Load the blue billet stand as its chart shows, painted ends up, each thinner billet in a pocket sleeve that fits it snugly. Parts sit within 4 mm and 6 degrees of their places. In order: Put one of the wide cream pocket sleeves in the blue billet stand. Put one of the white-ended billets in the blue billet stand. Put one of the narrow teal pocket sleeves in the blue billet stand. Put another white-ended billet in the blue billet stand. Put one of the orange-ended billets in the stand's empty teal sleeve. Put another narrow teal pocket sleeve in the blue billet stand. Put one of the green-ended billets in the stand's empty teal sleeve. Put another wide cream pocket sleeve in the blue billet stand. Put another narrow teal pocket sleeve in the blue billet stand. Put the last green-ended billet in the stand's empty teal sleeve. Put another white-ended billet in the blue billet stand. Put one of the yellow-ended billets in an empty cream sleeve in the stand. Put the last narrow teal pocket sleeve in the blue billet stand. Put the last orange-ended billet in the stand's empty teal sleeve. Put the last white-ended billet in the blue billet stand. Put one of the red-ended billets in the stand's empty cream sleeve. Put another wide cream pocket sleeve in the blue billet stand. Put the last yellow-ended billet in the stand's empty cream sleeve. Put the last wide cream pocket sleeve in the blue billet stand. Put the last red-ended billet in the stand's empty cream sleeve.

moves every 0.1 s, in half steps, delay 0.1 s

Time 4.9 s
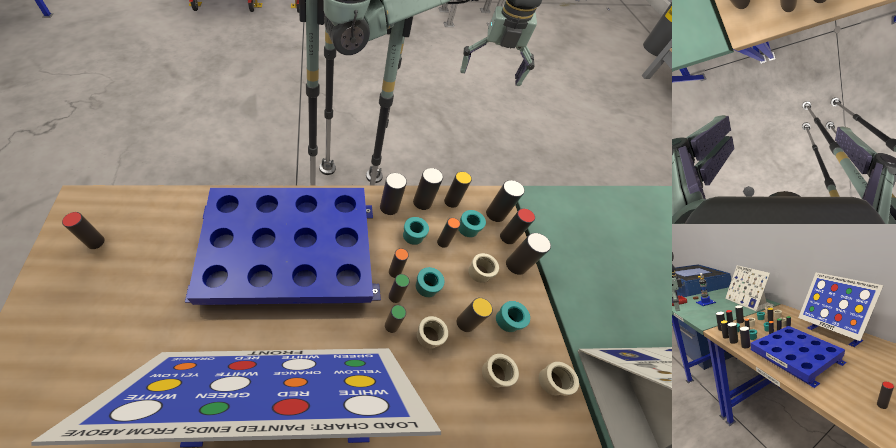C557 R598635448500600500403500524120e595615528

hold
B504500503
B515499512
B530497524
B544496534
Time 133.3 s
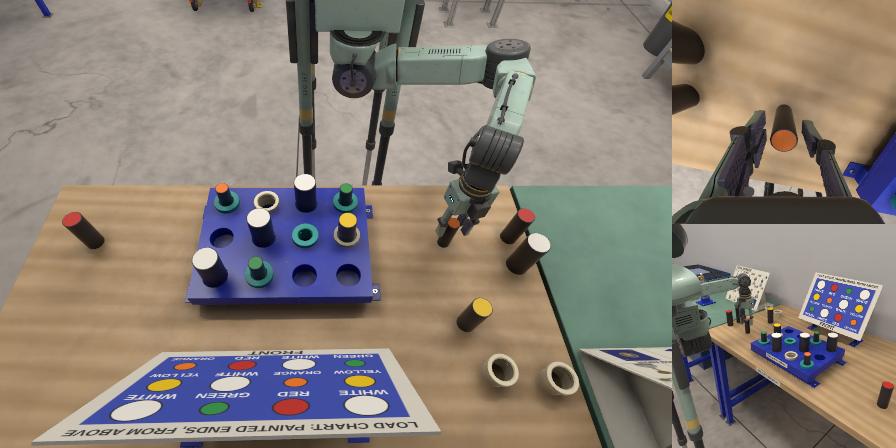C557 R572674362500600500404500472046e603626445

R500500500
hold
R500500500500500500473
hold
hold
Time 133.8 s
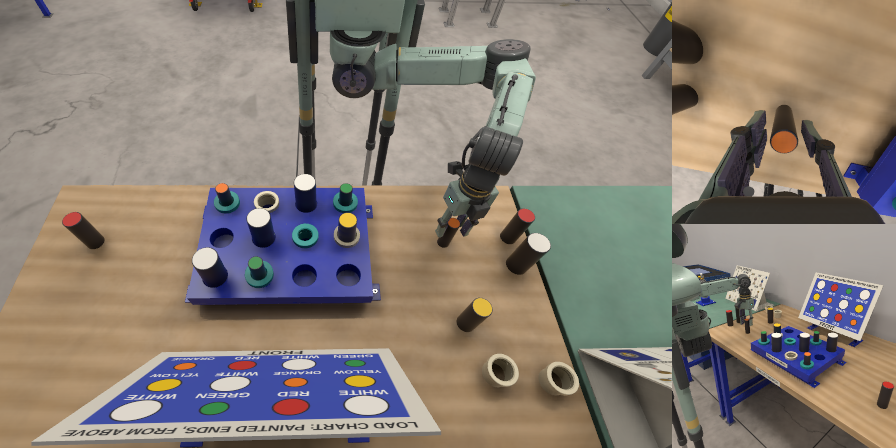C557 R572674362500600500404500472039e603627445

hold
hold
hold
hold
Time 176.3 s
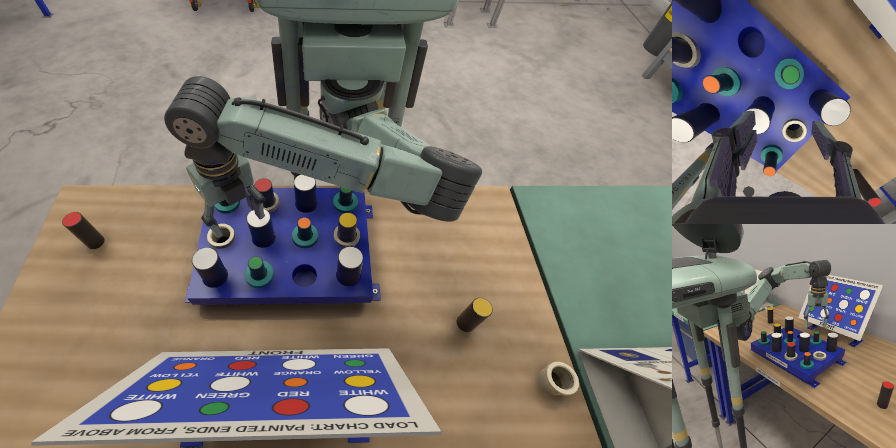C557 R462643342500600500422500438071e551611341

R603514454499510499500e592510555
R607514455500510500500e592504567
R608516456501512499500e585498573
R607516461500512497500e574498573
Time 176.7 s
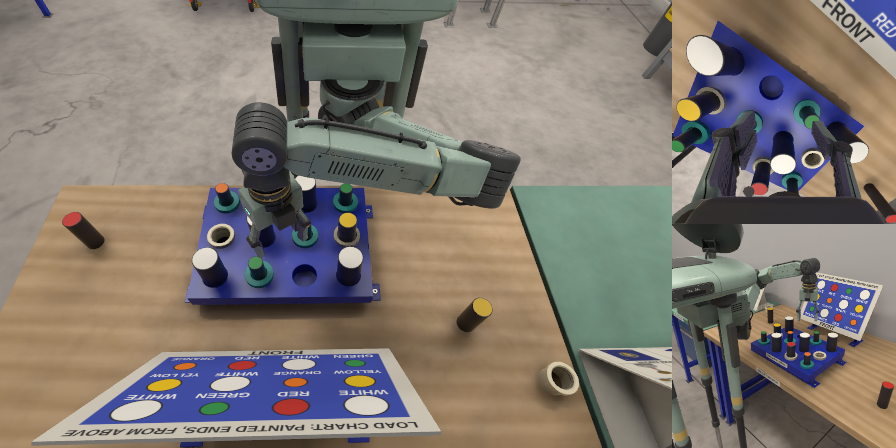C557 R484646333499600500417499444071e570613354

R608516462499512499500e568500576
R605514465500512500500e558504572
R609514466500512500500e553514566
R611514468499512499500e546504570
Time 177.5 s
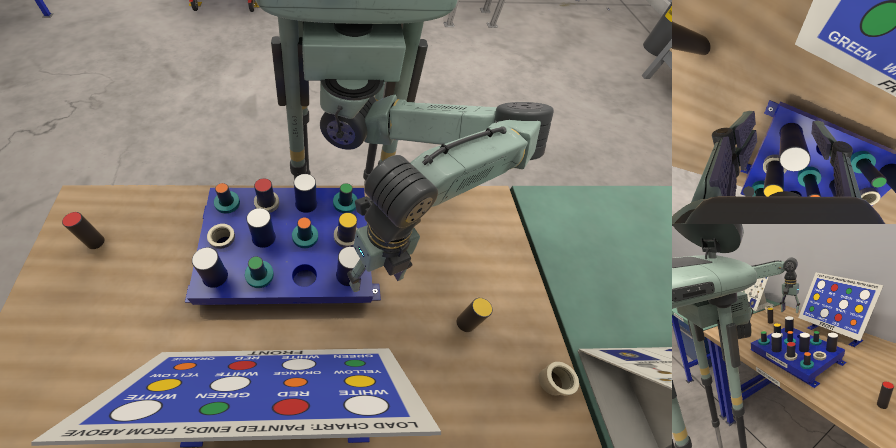C557 R528652319500600500409500459071e590615382

R612514481499510499500e522506554
R611514482499510499500e515496550
R612514483499510499500e513500543
R609514486500508500500e514516531
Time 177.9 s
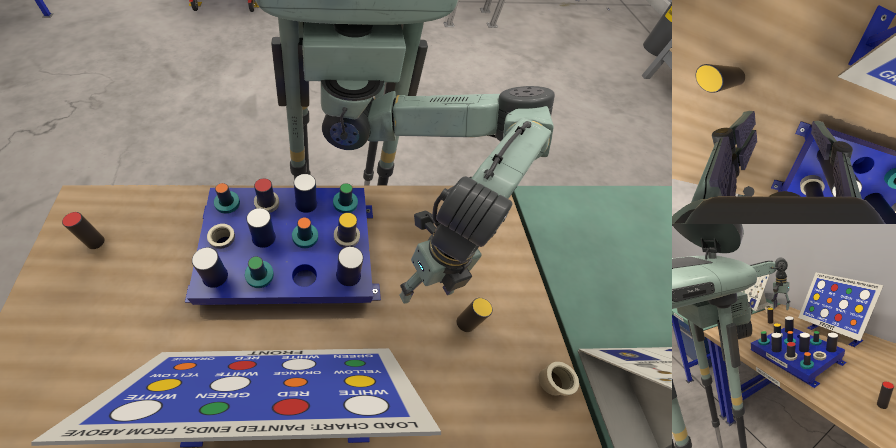C557 R552655315500600500406500466071e595616393

R609514489500508500500e512518527
R595512492e505496528
R575510494500504497500e500482523
R542504498
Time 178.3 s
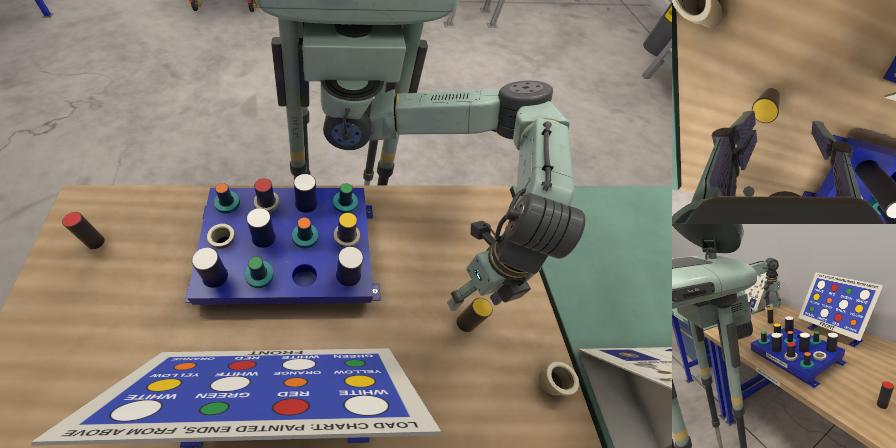C557 R573658312499600500405499470071e596617398

hold
hold
R499500499
R499504499500500500485
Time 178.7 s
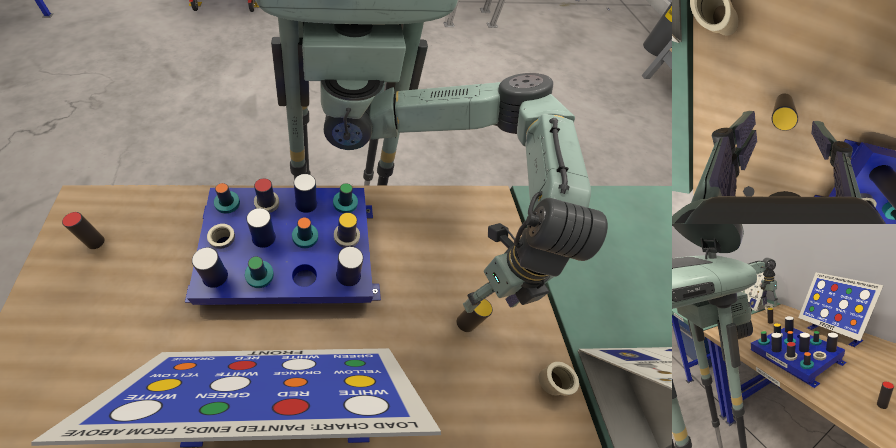C557 R576658312500600500404500471071e596616398

R500518497
R499534496
R499548496
R499552499e507522504
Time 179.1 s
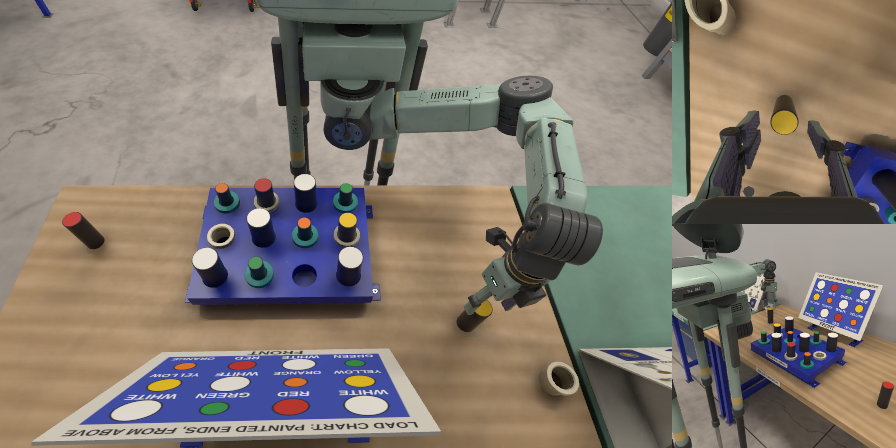C557 R576663312500600500404500471056e597620398

R499546501
R500530500
R500516500
hold
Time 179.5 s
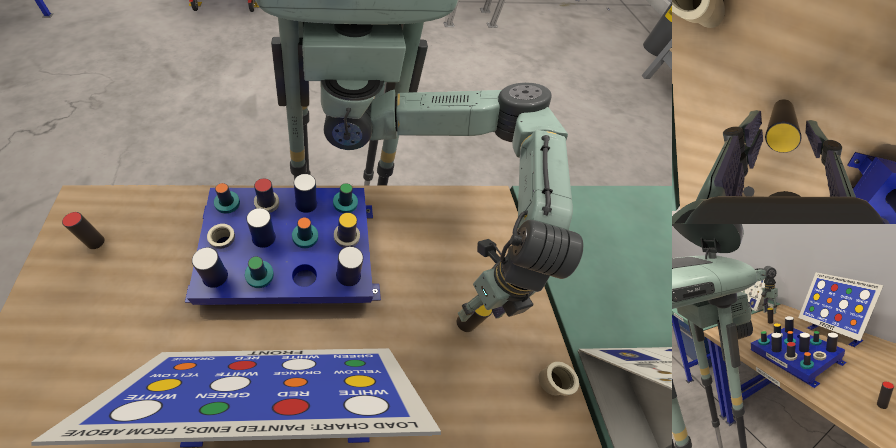C557 R576671311500600500404500471056e598623398

hold
hold
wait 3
R503500500
hold
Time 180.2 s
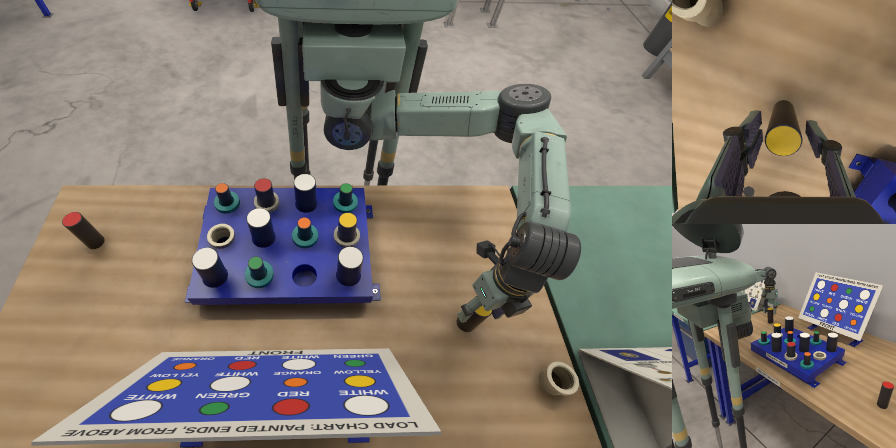C557 R576671311500600500404500471056e598623398

hold
hold
R499500501500500500473
hold
R500500500
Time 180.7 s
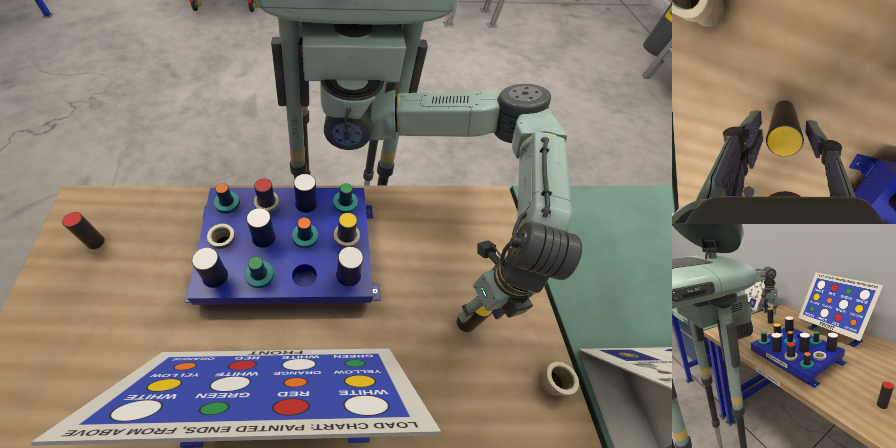C557 R576672312500600500404500471053e598623399

hold
hold
hold
hold
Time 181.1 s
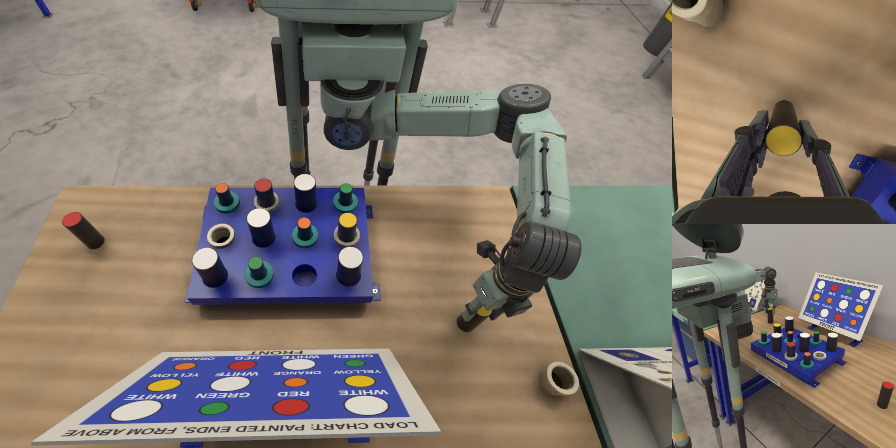C557 R576671312500600500404500471039e598623398

hold
R500496500
R499474499
R493446498
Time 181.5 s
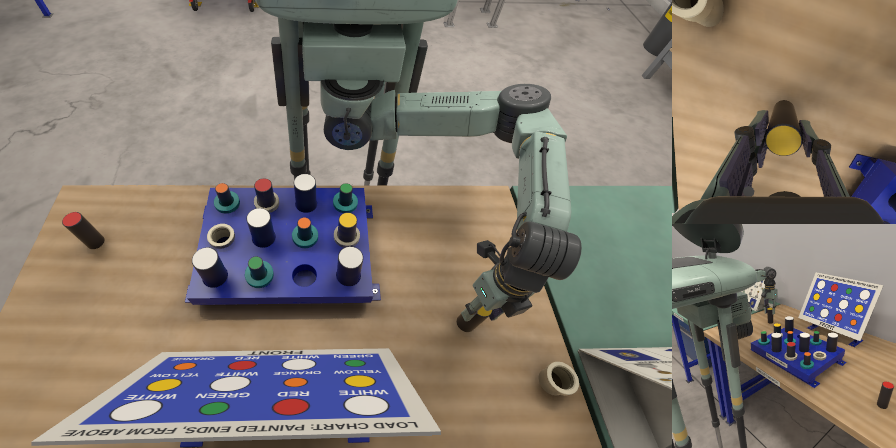C557 R576671312500600500404500471039e598623398

R472424494e486458488
R445416492e481450480
R420426489499502499500e478454469
R405442489e478464463
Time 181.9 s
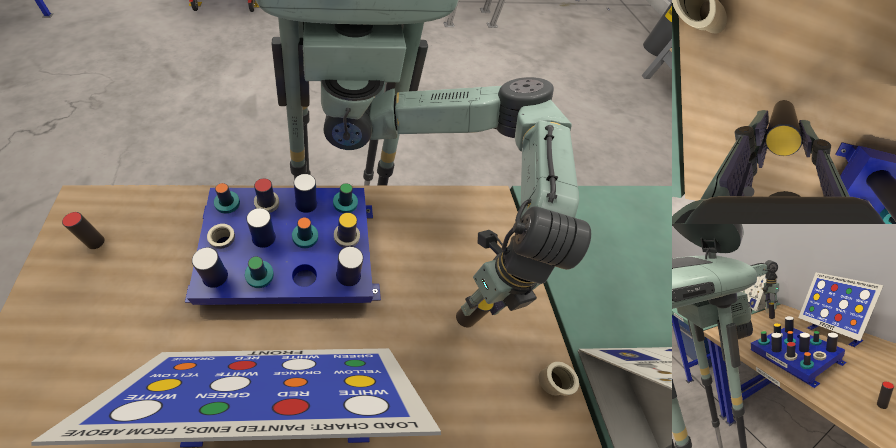C557 R569657310500600500404500471039e594614394

R395458490e475468457
R390464493499502501500e472468457
R388470497e470470457
R390472501500502500500e468470456
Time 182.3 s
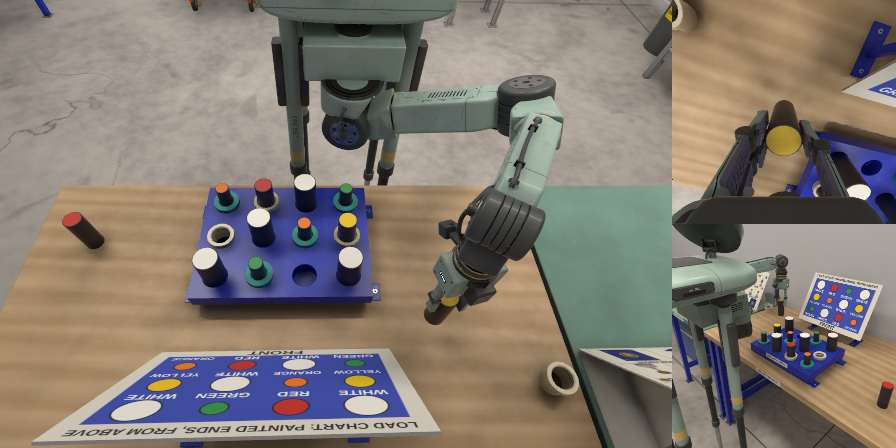C557 R547650309500600499404500472039e589608385

R391474505e465470456
R390474510500502500500
R391476514499504501500e470498446
R392474518
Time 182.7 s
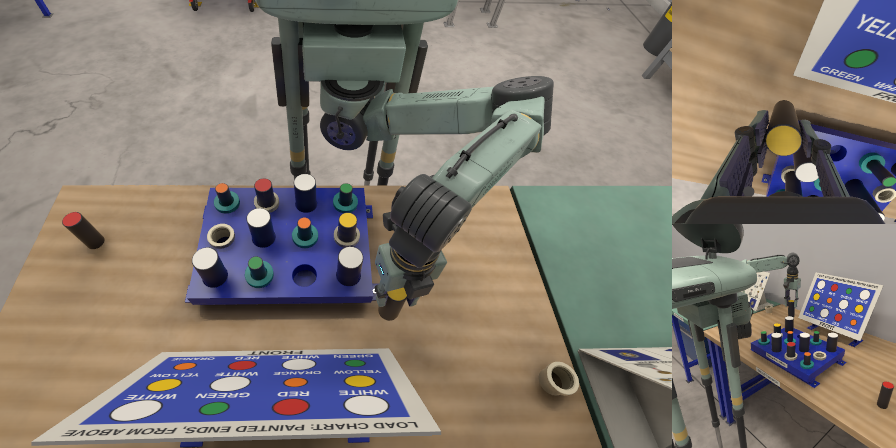C557 R525646310501600500404501473039e582604375

R392476524501502501500
R393474528501502501500e457490447
R395474532e456500443
R398476535500502500500e451490450
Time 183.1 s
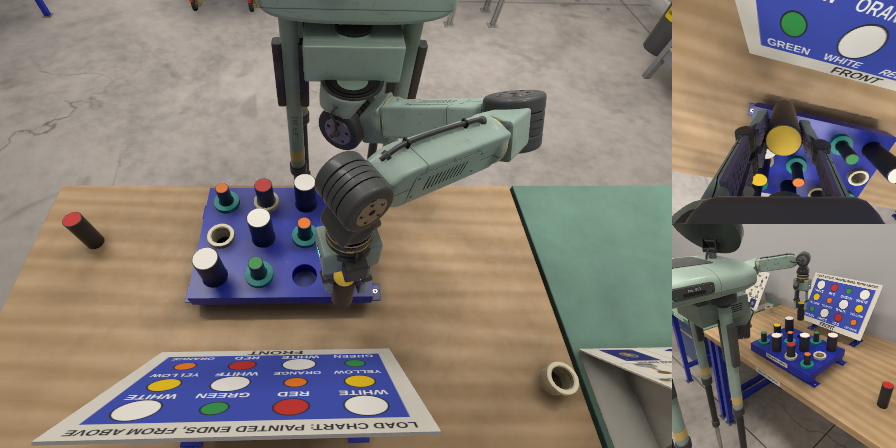C557 R502642315500600500403500475039e573603364

R398476541500504500500e444490448
R396474545e441494448
R400474549e440492452
R406476552500502500500e436498451
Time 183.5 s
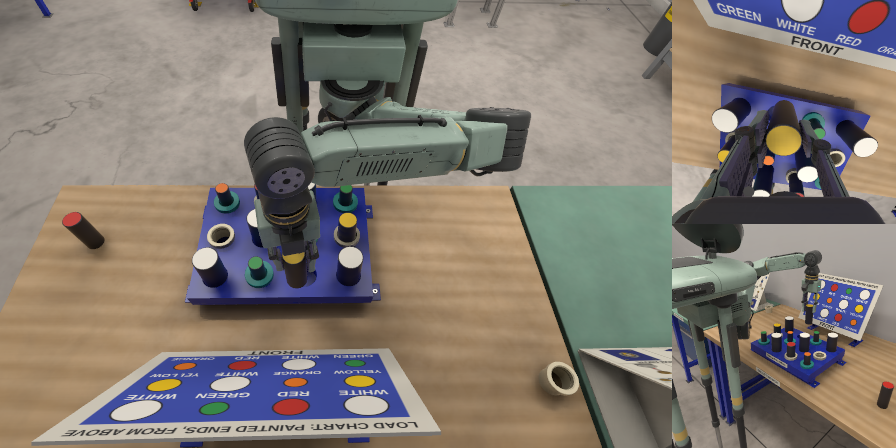C557 R481638324500600500403500477039e561601354

R407476557e431490458
R406478561e426494458
R408480564500502503500e423496461
R413488568e423496466
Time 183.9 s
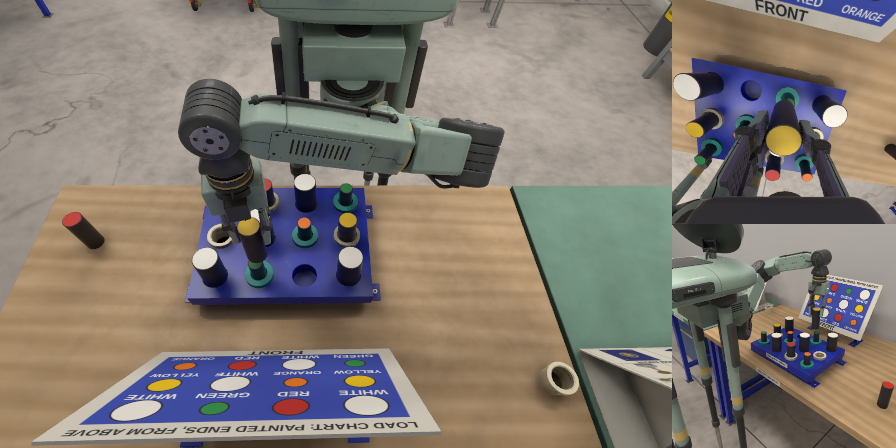C557 R462634336501600499402501478039e545600345

R420506567500502500500e424506465
R427522565500502500500e427510468
R440546556e444512476
R458558538e466512485
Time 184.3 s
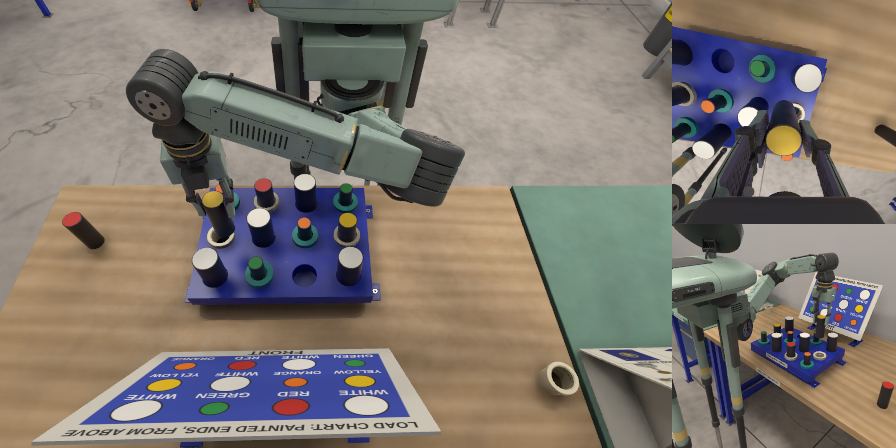C557 R445638350500600499402500480039e531601339

R477560522e483516488
R490546510e494514491
R500524503e501508496
Re501502499
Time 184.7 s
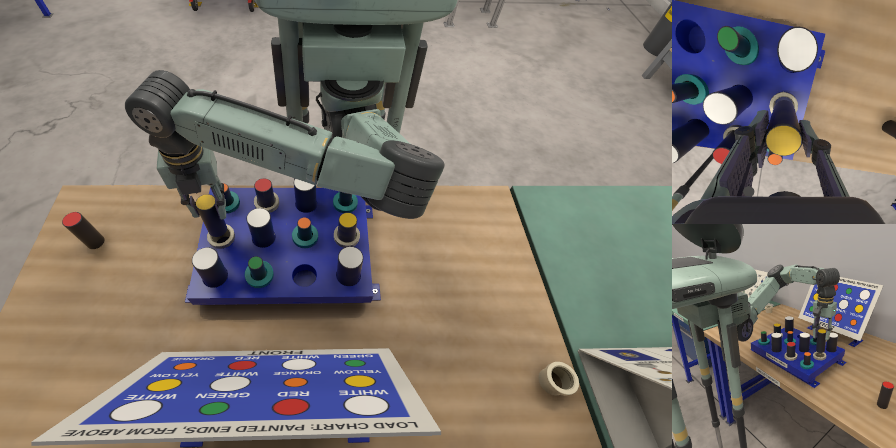C557 R441650354500600499402500480039e528604336

hold
hold
R501498499
R500504497
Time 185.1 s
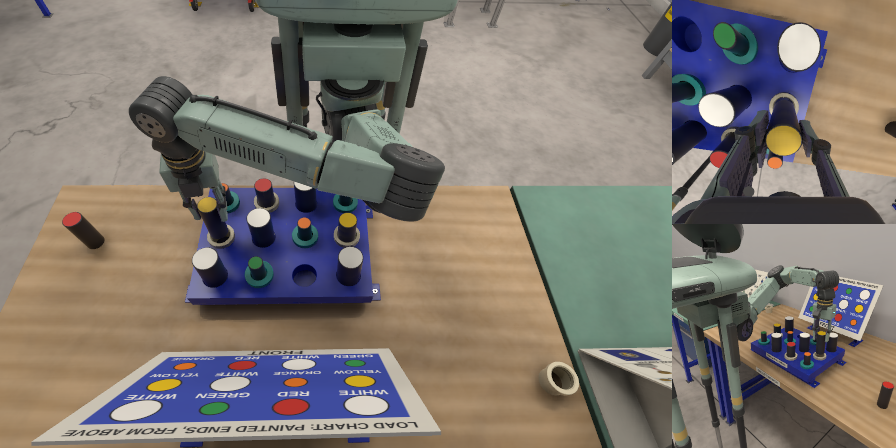C557 R441650354500600500402500480039e529604336

R500508500
R500510500
R500510500
R500512500
